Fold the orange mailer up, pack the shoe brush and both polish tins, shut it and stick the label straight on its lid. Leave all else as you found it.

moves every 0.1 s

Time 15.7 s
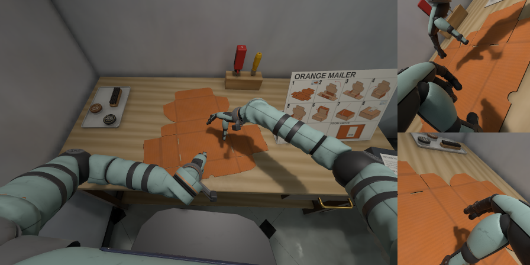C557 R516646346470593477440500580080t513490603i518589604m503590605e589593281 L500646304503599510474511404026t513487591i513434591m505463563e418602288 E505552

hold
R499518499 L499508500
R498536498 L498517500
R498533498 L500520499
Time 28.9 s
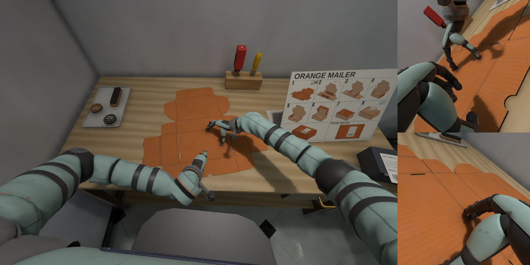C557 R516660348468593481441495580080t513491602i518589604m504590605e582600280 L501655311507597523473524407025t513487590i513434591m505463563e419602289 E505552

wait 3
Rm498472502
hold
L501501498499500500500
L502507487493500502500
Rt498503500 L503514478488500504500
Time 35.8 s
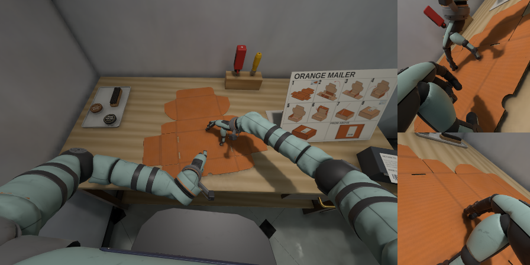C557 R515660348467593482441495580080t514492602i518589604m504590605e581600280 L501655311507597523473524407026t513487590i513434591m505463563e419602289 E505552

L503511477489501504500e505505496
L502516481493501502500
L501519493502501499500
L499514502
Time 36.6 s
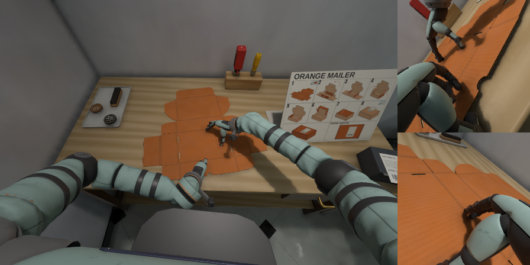C557 R516661348468593482441495580080t514492602i518589604m504590605e581600280 L501664307505598517471518406026t513487590i513434591m505463563e420604288 E505552

L499499509
Rm498471502 L499493508t501500500e499495506
R501515493 L499484507501499500500t500498500e498493507
L500480508503499499500
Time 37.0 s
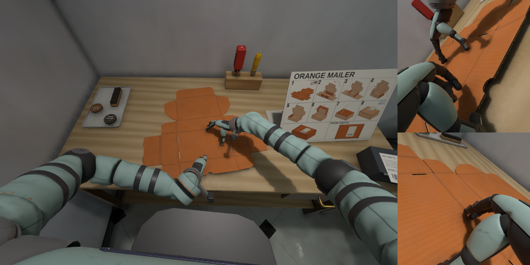C557 R516660348468593482441495580080t513493602i518589604m503591605e581600280 L501660310505598517471518406028t516490591i513434591m505463563e420602290 E505552

L500480508506500498500t498496499
Rm499470501 L499486507t497496498
Lt496495498
L500498504501500500500t496495498
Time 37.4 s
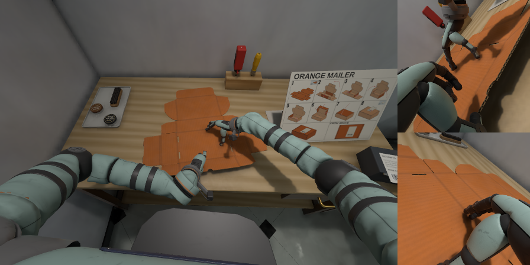C557 R516660348468593482441495580080t513493602i518589604m503590605e581600280 L501655311507597522471524407028t516489591i513434591m505463563e418601290 E505552

Lt496495498
Lt496494497
hold
Rm499469500 Lt496495497
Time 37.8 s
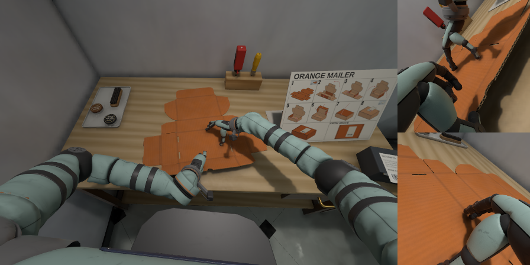C557 R516661349468593482441495580080t513493602i518589604m503591605e581600280 L501655311507597523471524407026t515487591i513434591m505463563e418601290 E505552

hold
Lt496496498
hold
Rm500469500
hold
L500500503t497497498
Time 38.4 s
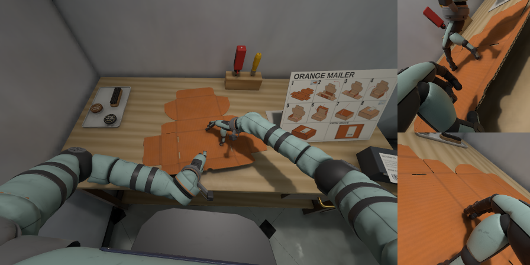C557 R516661349468593482441495580080t513493602i518589604m503590605e581600281 L501655311507597523472524407025t515487590i513434591m505463563e418601290 E505552

L501506491495500502500t498497498
L503513479489500504500e507507495
Rm499469500 L503517481493501502500t500499499e507508495
L501518492502501499500t501502501e504507494
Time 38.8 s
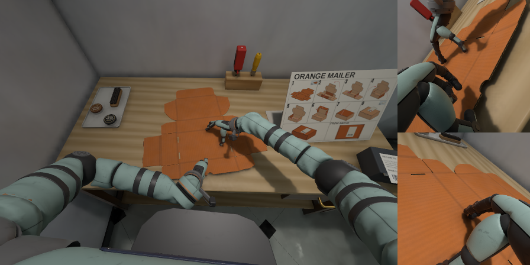C557 R515661348467593482441495580080t514492602i518589604m504589605e581600280 L501660304504599514471515406022t513483589i513434591m505463563e420604287 E505552

L500513502t501503502e502503497
L499505507e501499502
L499501509t500502501e500497504
L498500509500499500500e500496504
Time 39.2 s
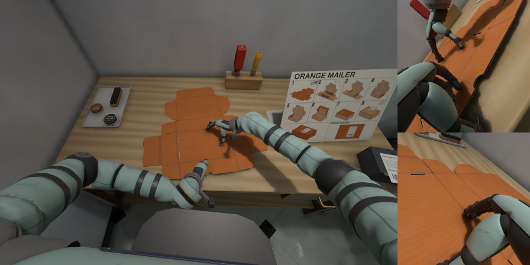C557 R516660348467593482441495580080t514492602i518589604m504589605e582600280 L501663306505598517470518406025t514486590i513434591m505463563e421604288 E505552

Rm498470500 L498499510t499501500
L499499509
L499492507
Rt496503500 L500483505
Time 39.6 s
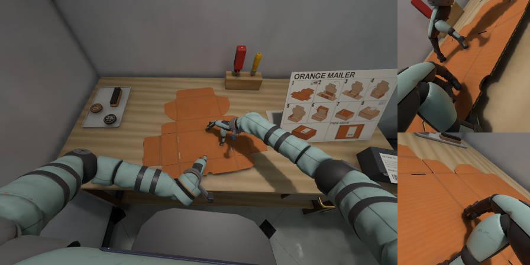C557 R515661348467593482441495580080t514492602i518589604m504589605e581600280 L501662310505598517471518406026t513488590i513434591m505463563e420602289 E505552

L500479505503501499500
L499480505506500498500t501499500e495496503
L499486503505500499500
hold
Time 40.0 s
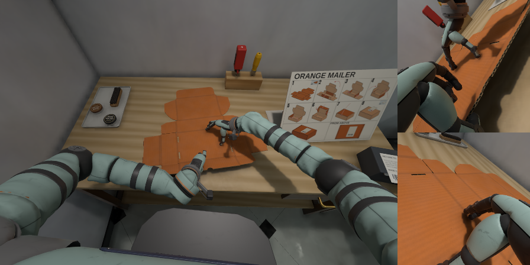C557 R515660348468593481441495580080t514492602i518589604m504589605e582600280 L500655312507597523471524407027t514488592i513434591m505463563e418601290 E505552

R501515492 L501497501500500500500t499498498
hold
Lt499497498
L500498500
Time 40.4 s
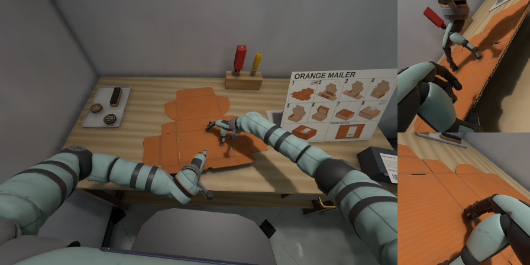C557 R515660348468593481441495580080t514492602i518589604m503589605e582600280 L501655312507597524471525407026t514488591i513434591m505463563e419601290 E505552

hold
Rm499471501 L500497502502502499500t500498498
L501496505507506497500
L500493508511509496500
